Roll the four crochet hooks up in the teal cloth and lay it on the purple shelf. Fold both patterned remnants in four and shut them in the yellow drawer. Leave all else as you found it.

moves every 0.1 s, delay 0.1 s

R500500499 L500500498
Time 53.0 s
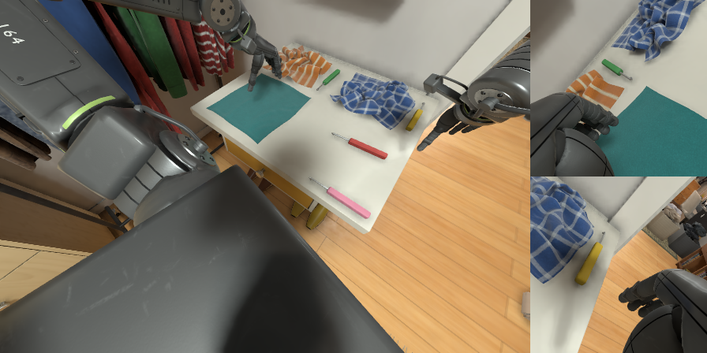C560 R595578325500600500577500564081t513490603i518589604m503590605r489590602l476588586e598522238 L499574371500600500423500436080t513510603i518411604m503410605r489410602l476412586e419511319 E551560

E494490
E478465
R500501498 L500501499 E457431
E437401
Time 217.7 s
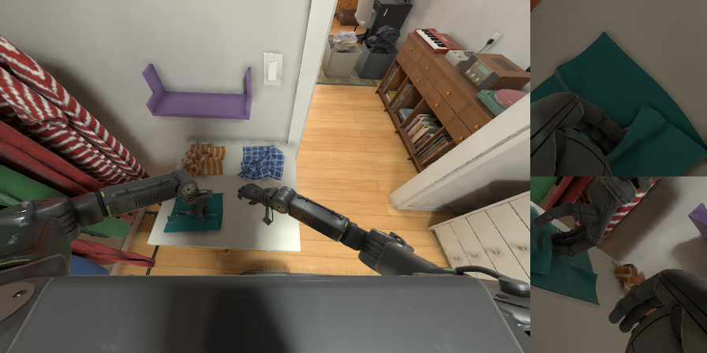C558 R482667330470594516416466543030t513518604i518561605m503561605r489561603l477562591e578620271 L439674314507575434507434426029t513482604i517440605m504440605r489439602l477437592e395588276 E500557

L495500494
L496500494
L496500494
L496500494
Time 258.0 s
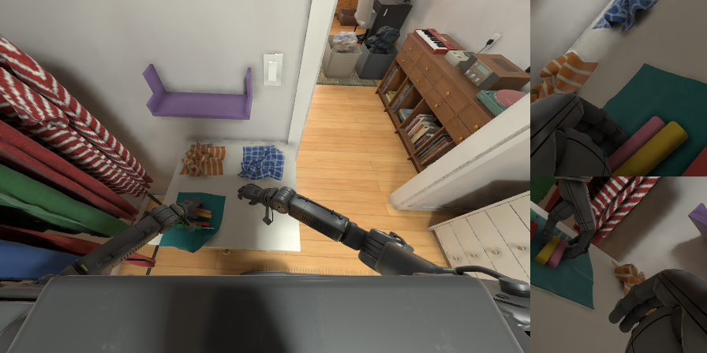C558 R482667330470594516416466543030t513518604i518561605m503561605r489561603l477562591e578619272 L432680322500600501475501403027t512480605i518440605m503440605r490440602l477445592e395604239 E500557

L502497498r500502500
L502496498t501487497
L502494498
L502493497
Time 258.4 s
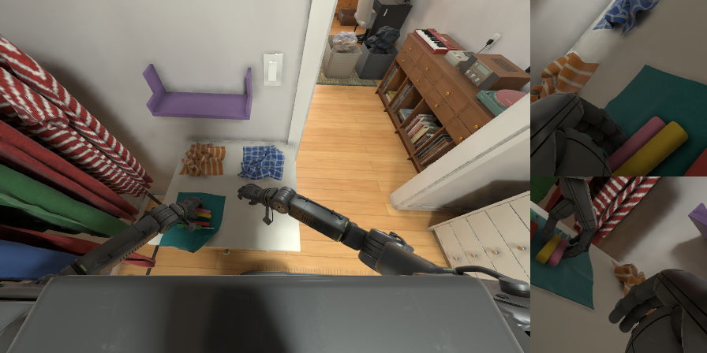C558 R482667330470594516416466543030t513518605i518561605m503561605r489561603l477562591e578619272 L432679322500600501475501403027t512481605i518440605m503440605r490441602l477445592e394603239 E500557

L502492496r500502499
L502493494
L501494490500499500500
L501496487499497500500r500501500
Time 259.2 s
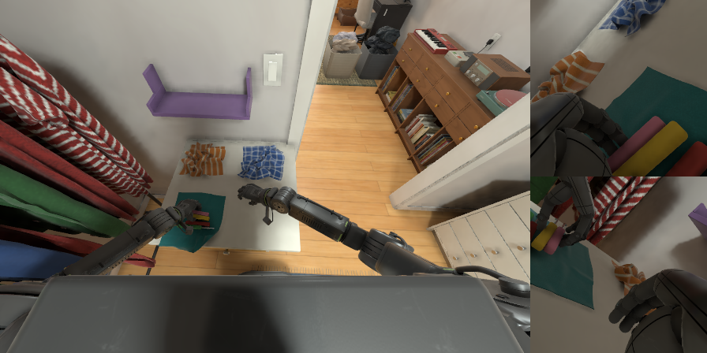C558 R482667330470594516416466543030t513518605i518561605m503561605r489561603l477562591e578619272 L431675317500600501480501402027t512481605i518440605m503440605r490441602l477445592e393601234 E500557

L500501481500494500500e496494490
L500500482500494500500e496494490
L500500485500495501500
L500500488500496501500
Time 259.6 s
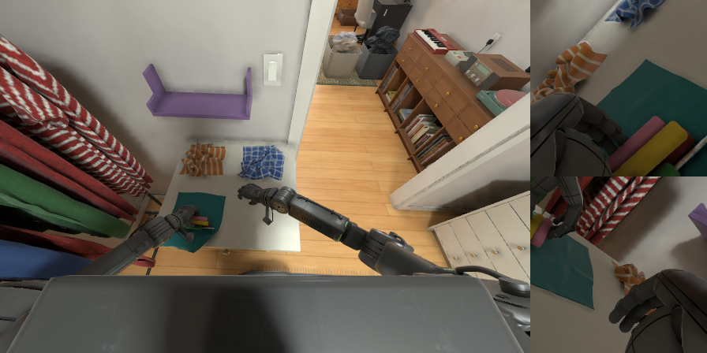C558 R482667330470594516416466543030t513518604i518561605m503561605r489561603l477562591e578619272 L431675310500600501488501401027t512481605i518440605m503440605r490441602l477445592e394601227 E500557

hold
hold
hold
hold
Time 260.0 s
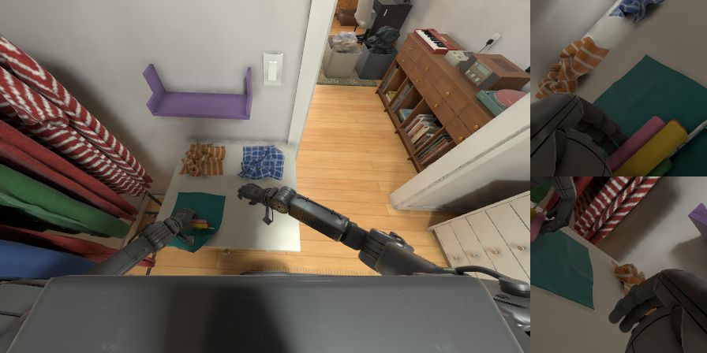C558 R482667330470594516416466543030t513518604i518561605m503561605r489561603l477562591e578619272 L431675308500600501491501400027t512481605i518440605m503440605r490441602l477445592e394601226 E500557

hold
hold
hold
hold
Lt501487497
hold
hold
Lm500504499
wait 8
Lt501488497i500507498
hold
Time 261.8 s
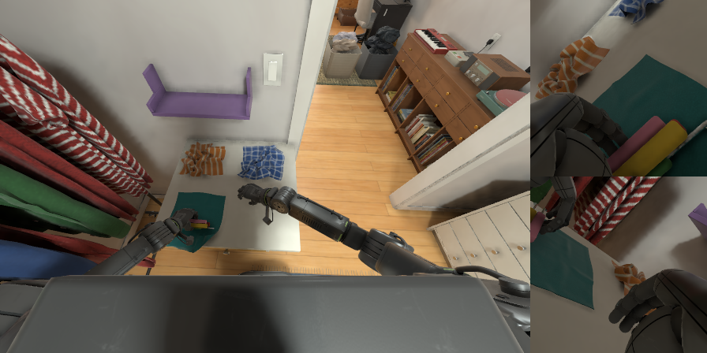C558 R482667330470594516416466543030t513518604i518561605m503561605r489561603l477562591e578619272 L431675308500600501491501400027t513481605i518440605m503440605r490441602l477445592e394601226 E500557

hold
hold
Li500507499
hold
hold
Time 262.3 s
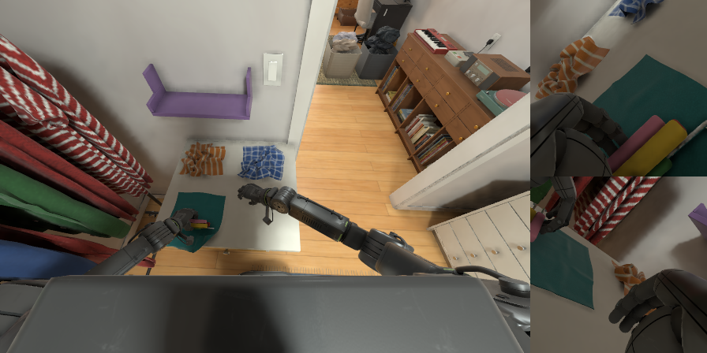C558 R482667330470594516416466543030t513518604i518561605m503561605r489561603l477562591e578619272 L431675308500600501491501400027t513481605i518440605m503441605r490441602l477445592e394601226 E500557

hold
hold
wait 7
L502502498
L503503498
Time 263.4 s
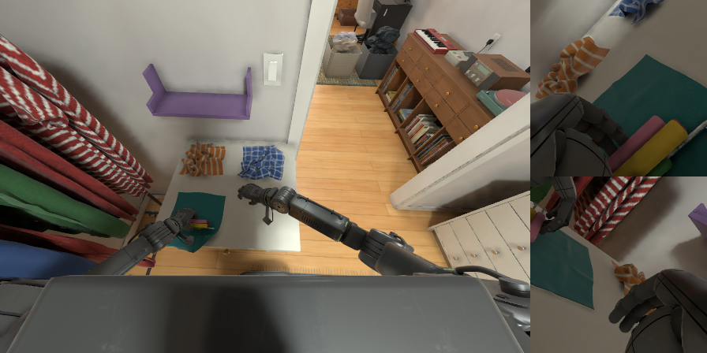C558 R482667330470594516416466543030t513518604i518561605m503561605r489561603l477562591e578619272 L431675308500600501491501400027t513481605i518440605m503441605r490441602l477445592e394601226 E500557

L503504498r500502500
L503504499
L503504499
L503503499r500502499
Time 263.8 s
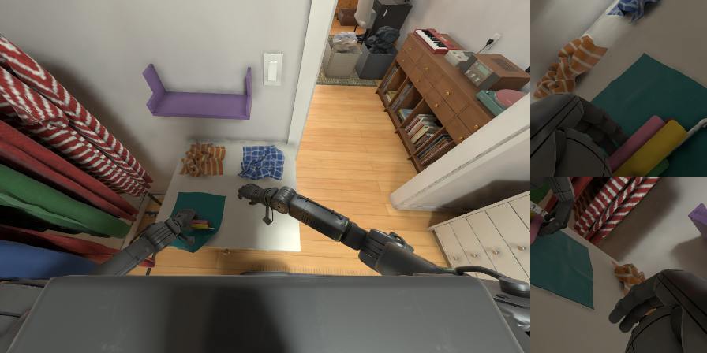C558 R482667330470594516416466543030t513518605i518561605m503561605r489561603l477562591e578619272 L431677308500600501491501400027t513481605i518440605m503441605r490441602l477445592e395601225 E500557

L503503498
hold
Lr500501500
hold
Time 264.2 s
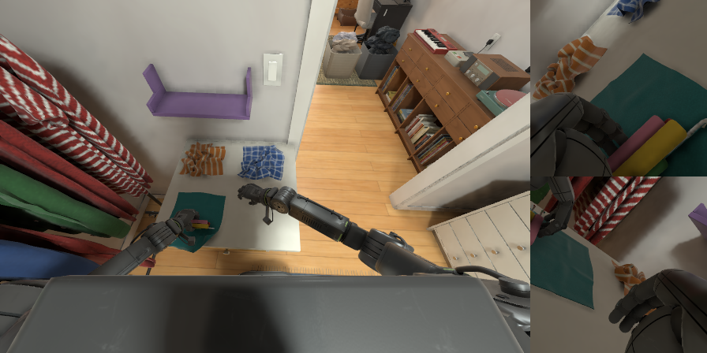C558 R482667330470594516416466543030t513518604i518561605m503561605r489561603l477562591e578619272 L431677308500600501491501400027t513481604i518440605m503441605r490441602l477445592e395602226 E500557

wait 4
Lt500490498i500506499m500503499
Lt500496500i500502500m500501500r500501500
Lt500501500i500499500m500499500r500499500
Lt500501500i500499500m500499500l500498500
Lt500502500i500498500m500498500r500498500l500497500
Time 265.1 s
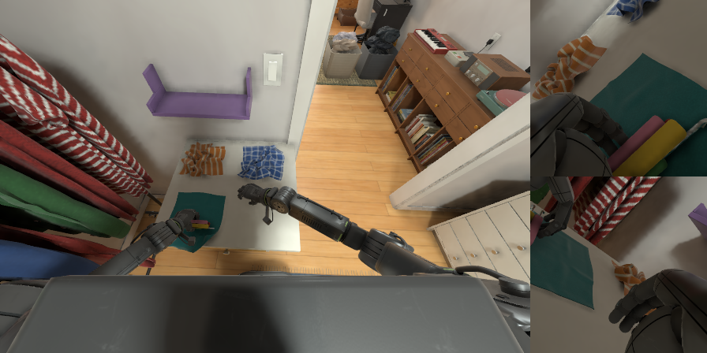C558 R482667330470594516416466543030t513518604i518561605m503561605r489561603l477562591e578619272 L431677308500600501491501400030t513482605i518439606m503440605r490440602l477445592e395602226 E500557

Lt500502500i500498500m500497500r500497500l500496500
Lt500505500i500495500m500495500r500494500l500494500
Lt500504500i500496500l500490500
hold
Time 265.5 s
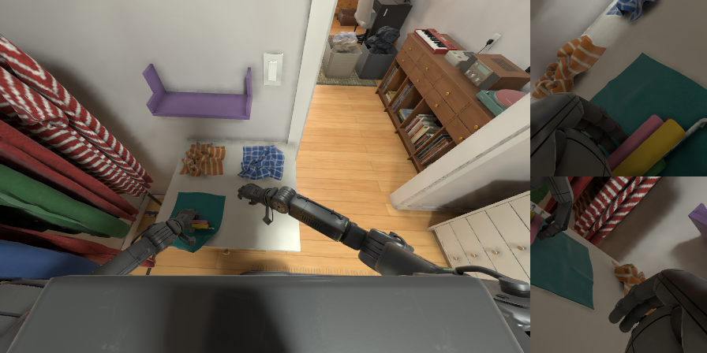C558 R482667330470594516416466543030t513518604i518561605m503561605r489561603l477562591e578619272 L431677308500600501491501400037t513485605i518435606m503436605r490436602l477439592e395602225 E500557

Li499500500
hold
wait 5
L502498499
L502496499
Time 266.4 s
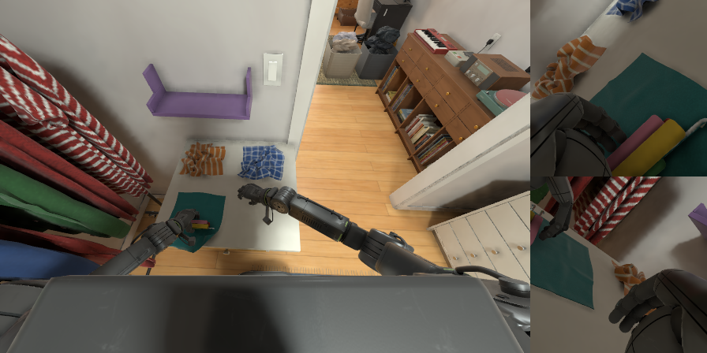C558 R482667330470594516416466543030t513518604i518561605m503561605r489561603l477562591e578619272 L431677308500600501491501400040t513487605i517435606m503434605r490434602l477432592e395602225 E500557

L502493499
L501491498
L501489498
L501489498
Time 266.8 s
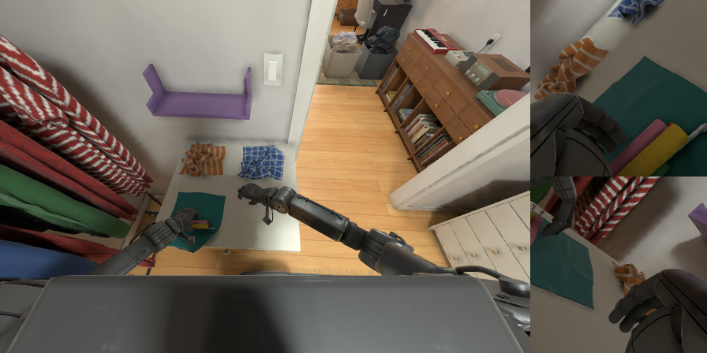C558 R482667330470594516416466543030t513518604i518561605m503561605r489561603l477562591e578619272 L431675308500600501491501400040t513487605i517435606m503434605r490434602l477432592e394601225 E500557

L502491498
L502493498
hold
hold
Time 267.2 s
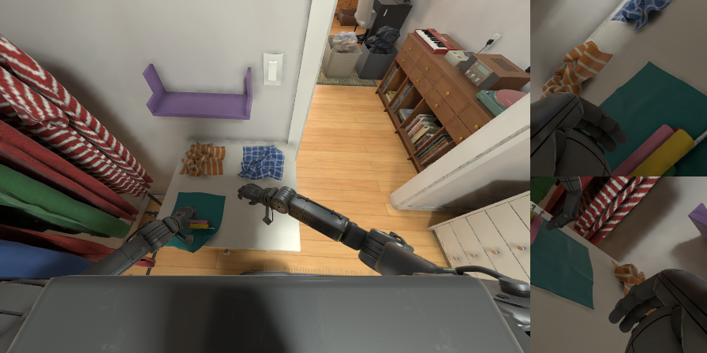C558 R482667330470594516416466543030t513518604i518561605m503561605r489561603l477562591e578619272 L431671308500600501491501400040t513487605i517435606m503434605r490434602l477432592e393599225 E500557

hold
hold
L499499494501499500500t500494500i500506500m500506500r500506500l500504500
L497497487502498500500t500488500i500512500m500512500r500511500l500510500
L494495478504497499500t500487500i500513500m500512500r500512500l500510500
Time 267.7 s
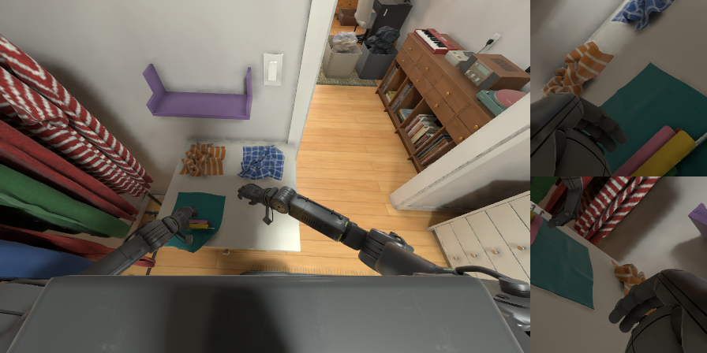C558 R482667330470594516416466543030t513518604i518561605m503561605r489561603l477562591e578619272 L431671307500600501491501400034t513484605i517438606m503437606r490437602l477435592e392598224 E500557

L493494473506496499500t500489500i500507500m500508500r500511500l500510500
L493497474505496500500t500496500i500506500m500506500r500506500l500505500
L495501479t500500499i500503499m500501499l500505500
L497505484t500495498i500505498m500503499
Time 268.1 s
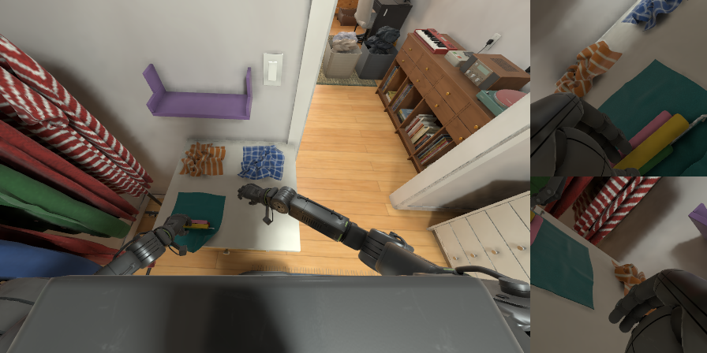C558 R482667330470594516416466543030t513518604i518561605m503561605r489561603l477562591e578619272 L428669300501600506495506400012t513473605i517448606m503448606r489449602l477445592e393595215 E500557

L499506487t500498500i500501500
L499507488t500497500i500502500m500501500
L499507488t500495498i500503499m500501499
L499506489t500500501i500499500m500500501
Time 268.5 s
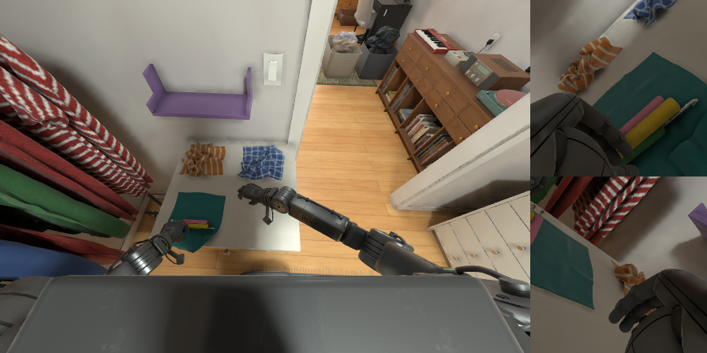C558 R482667330470594516416466543030t513518604i518561605m503561605r489561603l477562591e578619272 L427670296500600507496507400007t513471604i517451605m503450605r490449602l477448592e394594210 E500557

L500505491t500502501m500500501
hold
L501502497t500501500
hold
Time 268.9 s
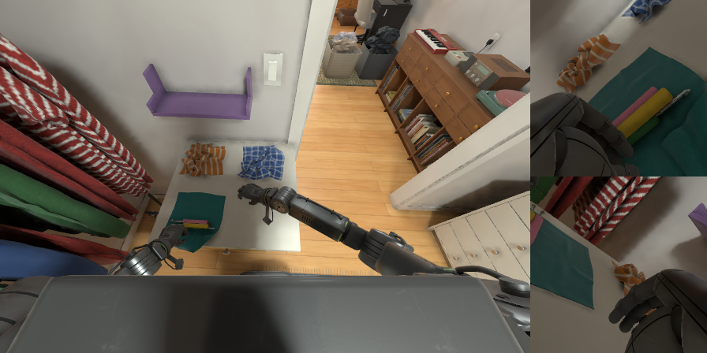C558 R482667330470594516416466543030t513518604i518561605m503561605r489561603l477562591e578619272 L427672293500600507496507400007t513471605i517451605m503450605r490449602l477448592e395594208 E500557

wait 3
L502503499
L502505499
L502508499
L502510498
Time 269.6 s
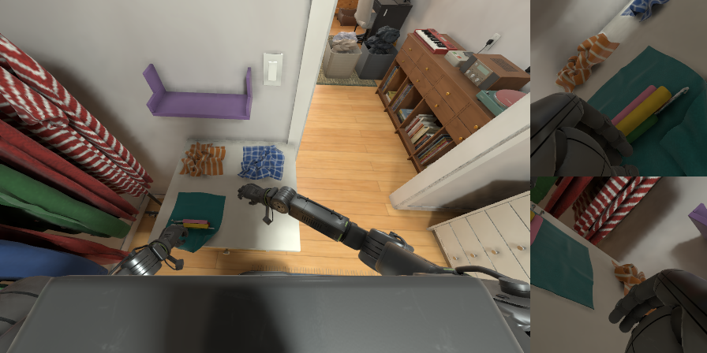C558 R482667330470594516416466543030t513518605i518561605m503561605r489561603l477562591e578619272 L427673293500600507496507400008t513471604i517450605m503450606r490449602l477448592e396594208 E500557

L502511498499500500500
L501511498
L501511499
L501511499
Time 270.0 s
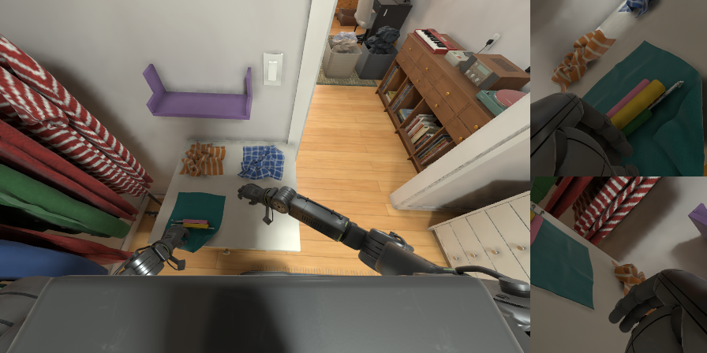C558 R482667330470594516416466543030t513518604i518561605m503561605r489561603l477562591e578619272 L427676293500600506496506400008t513471604i517450605m503450606r490449602l477448592e397596208 E500557

L503510498
L505509498
L509506498
L512503498e497501509
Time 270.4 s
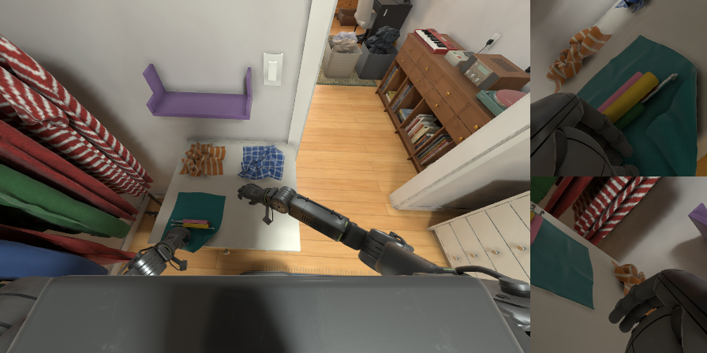C558 R482667330470594516416466543030t513518604i518561605m503561605r489561603l477562591e578619272 L427679293500600506496506400008t513471604i517450605m503450606r490449602l477448592e399598208 E500557

L515501498e497501508
L515501497e498502507
L515501497e501503504
L515501497e501504504
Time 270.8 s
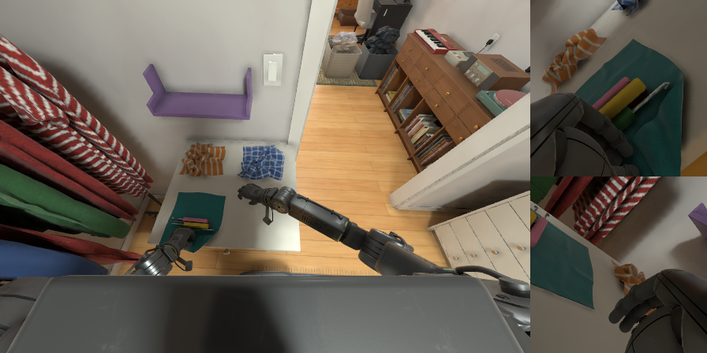C558 R482667330470594516416466543030t513518604i518561605m503561605r489561603l477562591e578619272 L432680292500600506496506400008t513471604i517450605m503450606r490449602l477448592e401601208 E500557

L516500497e502504503
L517500497e502504503
L517500496e503504502
L517501495e503504502
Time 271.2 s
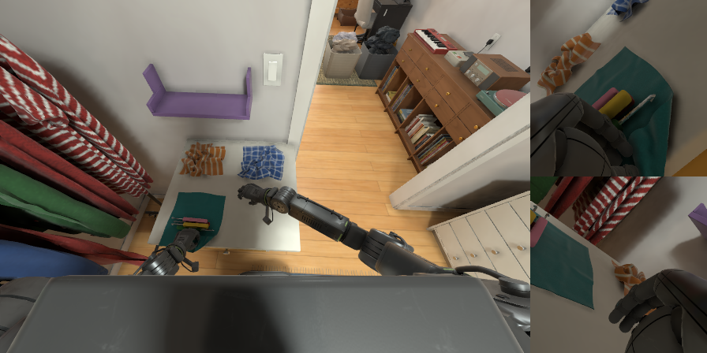C558 R482667330470594516416466543030t513518604i518561605m503561605r489561603l477562591e578619272 L437680292500600506496506400008t513471604i517450605m503450606r490449602l477448592e404603207 E500557

L517501495e503504501
L517501495e503503501
L517501494e503503501
L517501494e503503501
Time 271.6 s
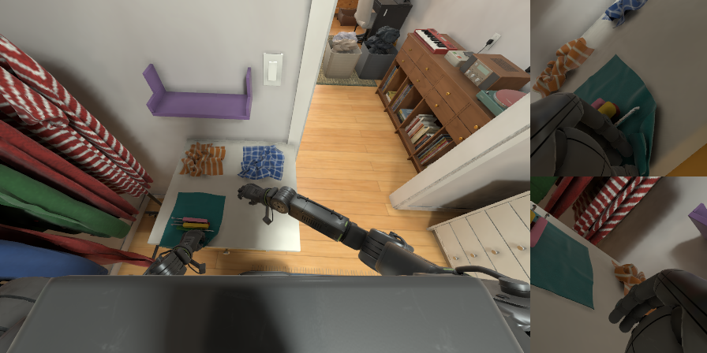C558 R482667330470594516416466543030t513518605i518561605m503561605r489561603l477562591e578619272 L441680291500600506496506400008t513471604i517450605m503450606r490449602l477448592e407605206 E500557

L517501492e503502499
L516500491e503501498
L516501490e503501498
L515501490e503501498
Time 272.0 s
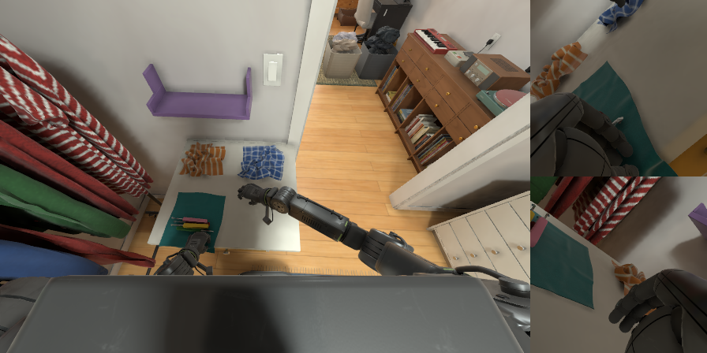C558 R482667330470594516416466543030t513518604i518561605m503561605r489561603l477562591e578619272 L447680288500600506496506400008t513471604i517450605m503450606r490449602l477448592e411607204 E500557

L515501490e503501498
L515500490e503500497
L514500489e502499497
L513499488e501498496
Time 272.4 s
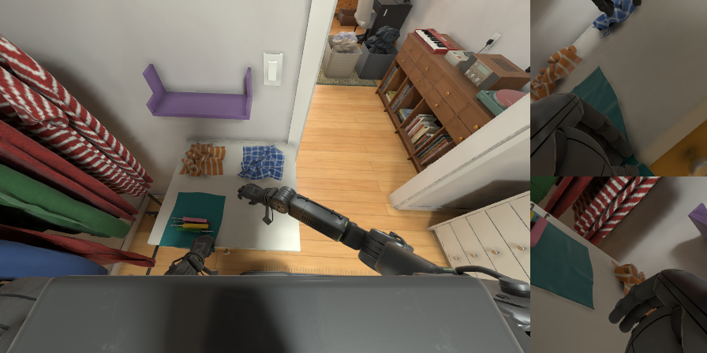C558 R482667330470594516416466543030t513518605i518561605m503561605r489561603l477562591e578619272 L452680286500600506496506400008t513471604i517450605m503450606r490449602l477448592e414608201 E500557

L512499487e500496495
L511498486e499495494
L509499487e498495496
L507499490e496496498
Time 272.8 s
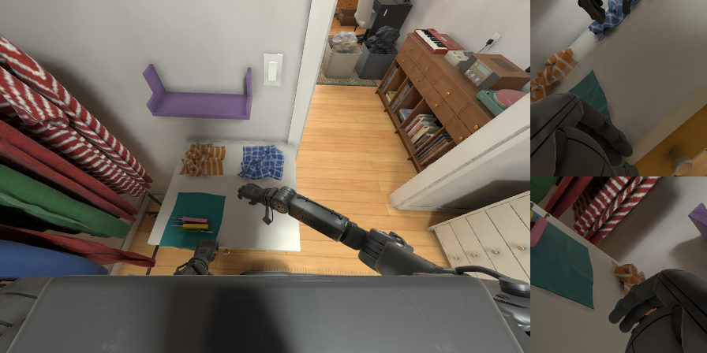C558 R482667330470594516416466543030t513518604i518561605m503561605r489561603l477562591e578619272 L456679282500600506496506400008t513471604i517450605m503450606r490449602l477448592e418607198 E500557

L505500493499500500500e494497501
hold
hold
L501501499
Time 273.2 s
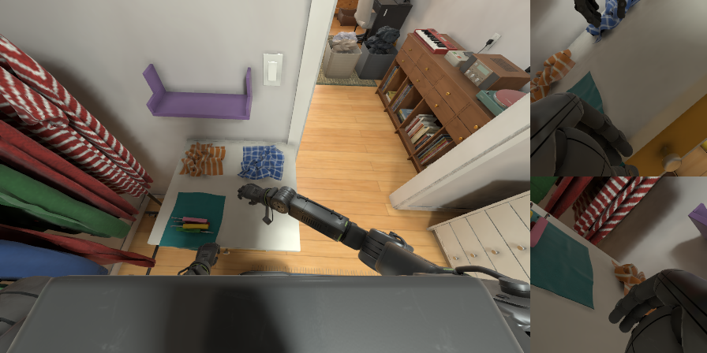C558 R482667330470594516416466543030t513518604i518561605m503561605r489561603l477562591e578619272 L457679279500600505496505400008t513471604i517450605m503450606r490449602l477448592e419607196 E500557

hold
hold
hold
L501501499
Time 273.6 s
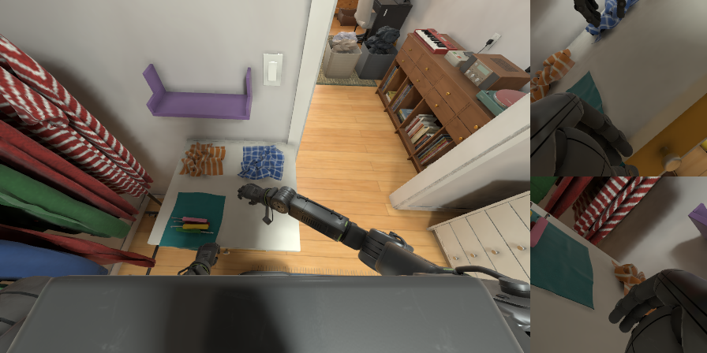C558 R482667330470594516416466543030t513518604i518561605m503561605r489561603l477562591e578619272 L457679280500600505496505400008t513471604i517450605m503450606r490449602l477448592e419607196 E500557

L500502499
hold
hold
L501501499
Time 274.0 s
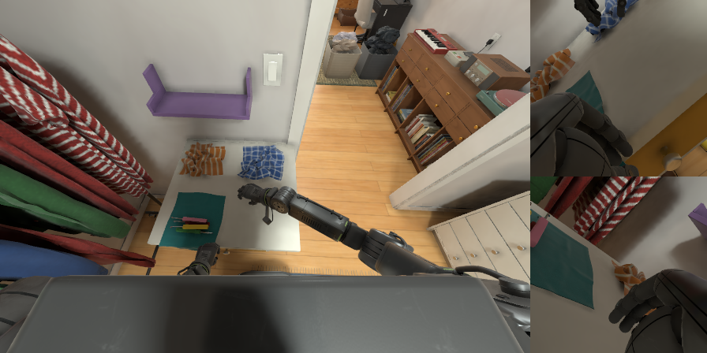C558 R482667330470594516416466543030t513518604i518561605m503561605r489561603l477562591e578619272 L457679280500600505496505400008t513471604i517450605m503450606r490449602l477448592e419607196 E500557

hold
hold
hold
L496494500t500506500i500494500m500494500r500495500l500495500
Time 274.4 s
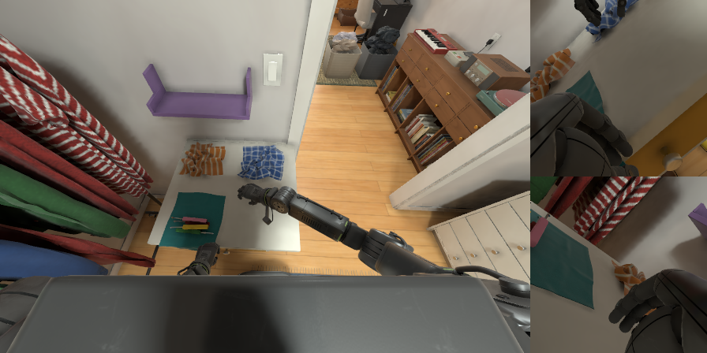C558 R482667330470594516416466543030t513518604i518561605m503561605r489561603l477562591e578619272 L457679280500600505496505400008t513471604i517450605m503450606r490449602l477448592e419607196 E500557

L489486503t500511500i500489500m500489500r500491500l500492500
L479479509t500516500i500484500m500486500r500487500l499485500
L471476517t500518500i500483500m500484500r500484500l500482500
L466479526t500518500i500482500m500482500r500482500l500484499
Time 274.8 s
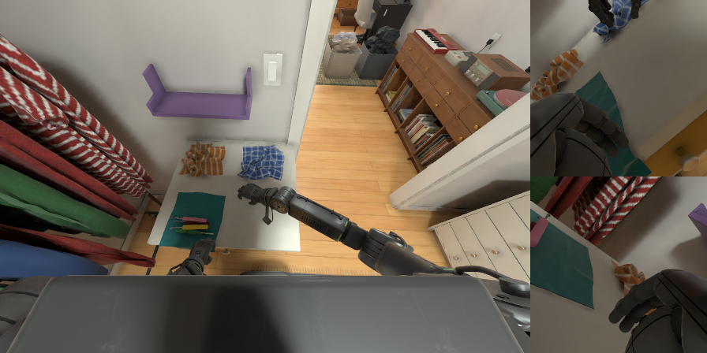C558 R482667330470594516416466543030t513518604i518561605m503561605r489561603l477562591e577619272 L450673283500600505496505400038t513486605i517435605m503436606r489436602l476432593e411603199 E500557

L465483532499500500500t500517500i500484500m500483500r500482500l501488497
L469489532l501491497
L474494529498500501500
L480499524
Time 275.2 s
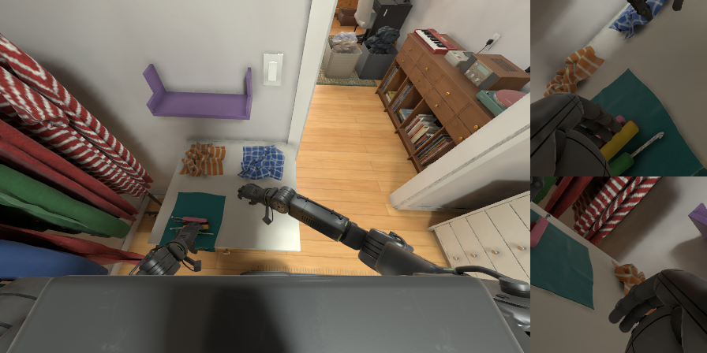C558 R482667330470594516416466543030t513518604i518561605m503561605r489561603l477562591e578619272 L440668292500600504496504400070t513502605i518419605m503419606r489419603l477421590e402600206 E500557

L485502519
L488504517499500500500
L490505516499500500500
L490505516498500500500
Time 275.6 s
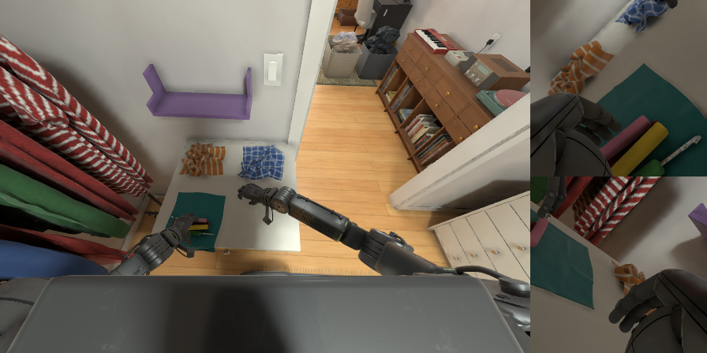C558 R482667330470594516416466543030t513518605i518561605m503561605r489561603l477562591e578619272 L434669300500600502496502400072t513503605i518419605m503419606r489418603l477419589e397599214 E500557

L490505515
L492504513
L494504509
L497502505
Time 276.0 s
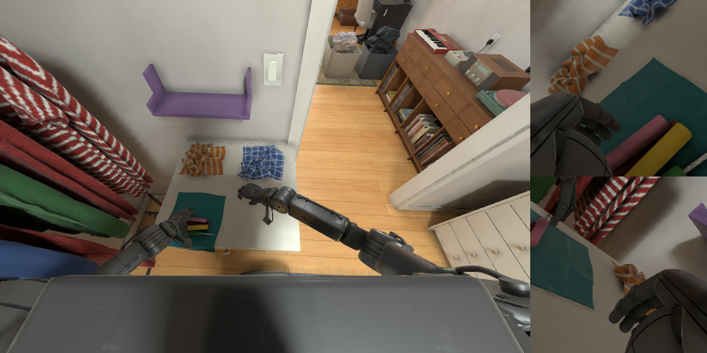C558 R482667330470594516416466543030t513518605i518561605m503561605r489561603l477562591e578619272 L430670305500600501496501400072t513503605i518419605m503419606r489418603l477419589e395599220 E500557

hold
hold
L502501498
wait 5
L503500498
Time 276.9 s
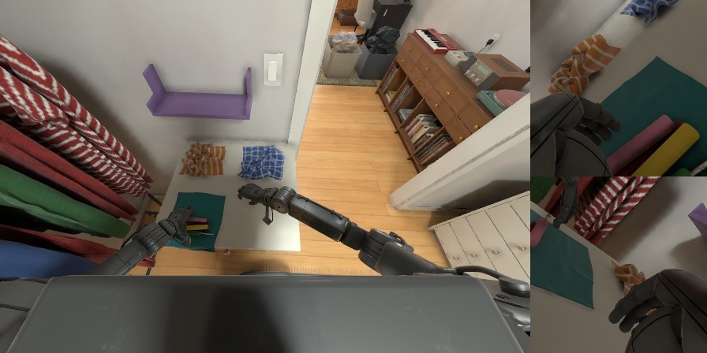C558 R482667330470594516416466543030t513518604i518561605m503561605r489561603l477562591e578619272 L429671306500600501496501400072t513503605i518419605m503419606r489418603l477419589e394599221 E500557

hold
hold
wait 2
L501504499t500503500i500496500m500496500r500496500l499496498
L501507499
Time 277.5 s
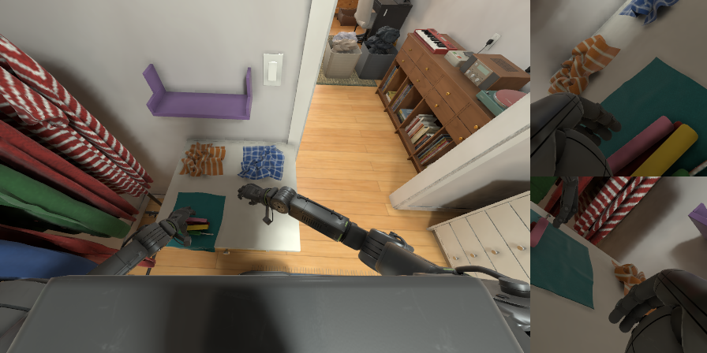C558 R482667330470594516416466543030t513518604i518561605m503561605r489561603l477562591e578619272 L430670306500600501496501400072t513503605i518419605m503419606r489418603l477419589e394600221 E500557

L502511499
L502514500t500501500
L502515500l500498499
L501515500
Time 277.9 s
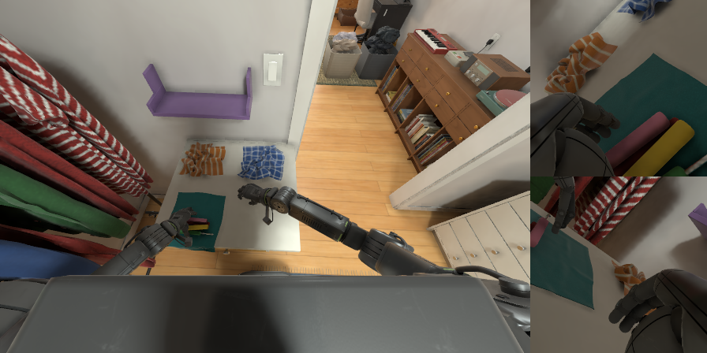C558 R482667330470594516416466543030t513518604i518561605m503561605r489561603l477562591e578619272 L430674306500600501496501400079t513506605i518415605m503415606r489414603l477417588e396601221 E500557

L502514499
L501512498
L502509498
L501507499
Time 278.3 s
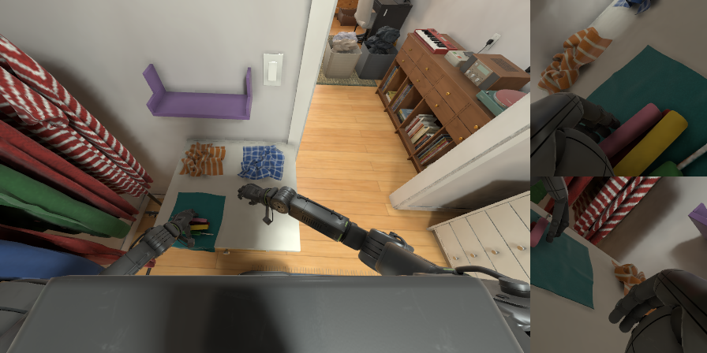C558 R482667330470594516416466543030t513518604i518561605m503561605r489561603l477562591e578619272 L430678306500600501496501400079t512507604i518415605m503415606r489414603l477416588e398604221 E500557

L502505499
hold
hold
hold
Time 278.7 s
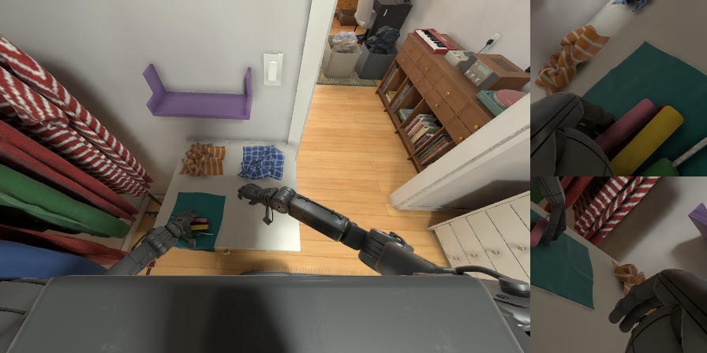C558 R482667330470594516416466543030t513518605i518561605m503561605r489561603l477562591e578619272 L430680306500600501496501400079t512507604i518415605m503415606r489414603l477416588e399605221 E500557

Lt500497500i500502500m500502500r500502500l500502501
L501500499t500492500i500508500m500507500r500507500l500507503
Lt500488500i500511500m500511500r500511500l500510504
Lt500489500i500510500m500511500r500511500l500511503
Lt500489500i500510500m500512500r500511500l500512501
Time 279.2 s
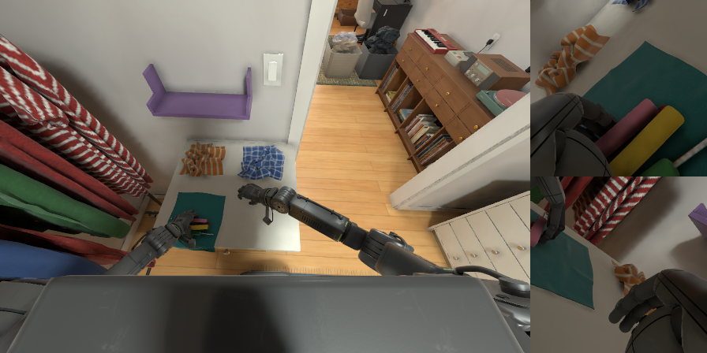C558 R482667330470594516416466543030t513518604i518561605m503561605r489561603l477562591e578619272 L430680306500600501496501400060t513497605i518424606m503423606r489423603l477426592e399605221 E500557

Lt500489500i500511500m500512500r500511500l500509499
Lt500490500i500511500m500510500r500511500
Lt500497499i500501499m500501499r500506500l500500499
Lt500491498i500503499m500503499r500503500l499500500
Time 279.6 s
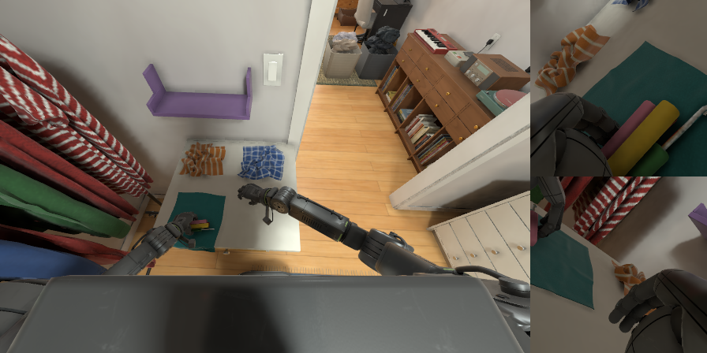C558 R482667330470594516416466543030t513518604i518561605m503561605r489561603l477562591e578619272 L429680306500600501496501400036t513485605i518437606m503437606r489436603l477437592e399605221 E500557

Lt501491498i500504499m500504499
Ll500501500
Lt500495500i500504500r500505500l501505500
Lt499504501i500500501m500500501r500501500l501500500
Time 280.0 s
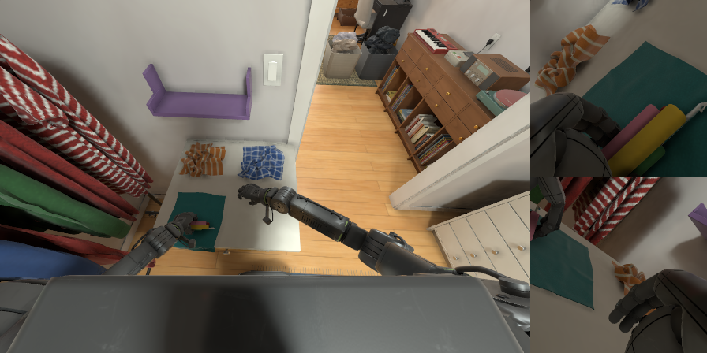C558 R482667330470594516416466543030t513518604i518561605m503561605r489561603l477562591e578619272 L429680306500600501496501400027t513479603i518439605m503439605r489438603l477437592e399605221 E500557

Ll500499500
L502501500t499504501r500498499
Lt500502501
Lt501500500
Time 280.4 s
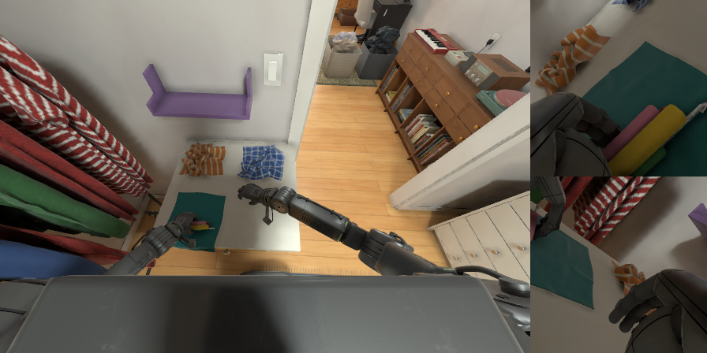C558 R482667330470594516416466543030t513518604i518561605m503561605r489561603l477562591e578619272 L430680307500600501496501400032t512483605i518438606m503439606r489439602l477437592e399605221 E500557

L501500499t500499500
L501500500
hold
L502501500
hold
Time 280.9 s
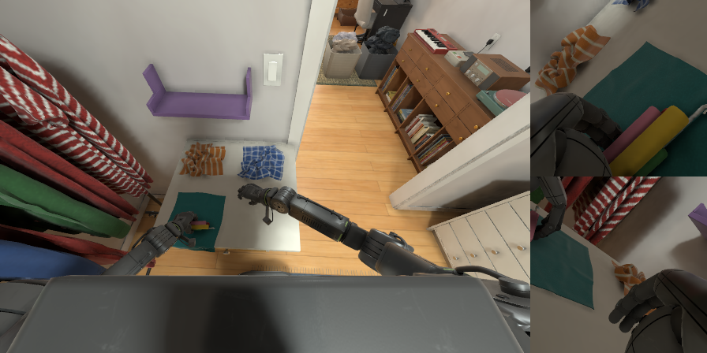C558 R482667330470594516416466543030t513518604i518561605m503561605r489561603l477562591e578619272 L429680307500600501496501400031t512483605i518438606m503439606r489438602l477437592e399605222 E500557

L502501500
Le492494510
L502500500
hold
